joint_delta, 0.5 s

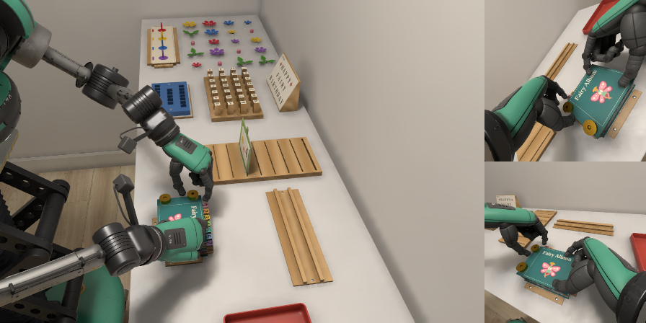R joints 26 79 -38 118 94 -25 28, 459 -189 60, -7 67 -74, 99 11 0, 38, tips 18 11 124, 16 84 125, 6 44 73, -10 40 65, -22 39 58. L joints 54 12 -59 104 22 -85 42, 487 -85 63, 1 -1 -100, -91 41 -2, 24, tips 15 -19 124, 16 -74 125, 6 -44 74, -10 -40 65, -22 -39 59. Torso joints 223. Base. Camera 502 -804 719, 10 78 -62, 99 -11 2

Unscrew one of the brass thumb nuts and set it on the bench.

R499498498497499497500499t498500500i499499500m500500500r500500500l500500500 L508504506482549551426501t501500500i500500500m500500500r500500500l500500501 B500500500
